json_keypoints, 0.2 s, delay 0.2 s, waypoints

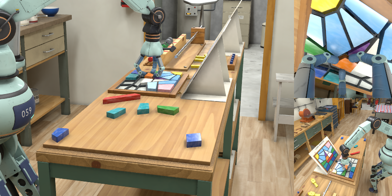R 419 421 37, -4 1 -100, -6 -100 0, 32, tips 0 -20 130, 22 11 132, -24 11 132. Base. Camera 855 -1368 519, -23 93 -30, 97 25 0
{"arm": {"points": [423.6, 420.5, 157.4, 420.4, 447.0, 37.5, 417.5, 395.5, 37.4], "thumb": [0.0, -20.1, 130.2], "index": [21.7, 11.3, 132.4], "middle": [-24.2, 11.4, 131.9]}, "base": [0.0, 0.0, 0.000]}

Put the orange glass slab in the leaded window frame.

{"arm": {"points": [422.0, 420.0, 157.7, 419.6, 439.4, 37.9, 418.1, 403.1, 37.5], "thumb": [0.0, -18.8, 129.4], "index": [6.6, 10.4, 124.4], "middle": [-7.2, 8.4, 122.9]}, "base": [-0.7, -0.1, 0.000]}
